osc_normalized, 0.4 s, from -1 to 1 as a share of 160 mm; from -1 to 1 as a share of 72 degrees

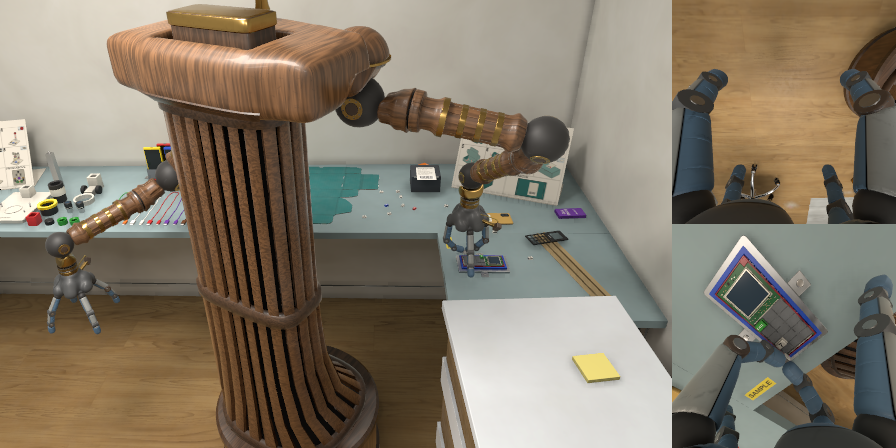R 433 -426 817, 1 1 -100, -50 87 0, 2, tips 0 -11 163, 135 0 167, 0 11 163, -140 0 163. L -334 621 663, 0 0 -100, 96 -27 0, 195, tips 0 110 179, 110 0 179, 0 -110 179, -110 0 179. Base. Camera -1054 -930 1866, 70 48 -52, 54 -84 -4

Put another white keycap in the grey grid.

[-0.043, -0.034, -0.054, -0.001, 0.001, -0.007, 1.00, 0.000, 0.000, 0.000, 0.000, 0.000, 0.000, 0.000, 0.000, 0.000, 0.000, 0.000, 0.000, 0.000, 0.001, 0.000, 0.000, 0.000, 0.000, -1.00, 0.000, 0.000, 0.000, 0.000, 0.000, 0.000, 0.000, 0.000, 0.000, 0.000, 0.000, 0.000, 0.000, 0.000, 0.000]
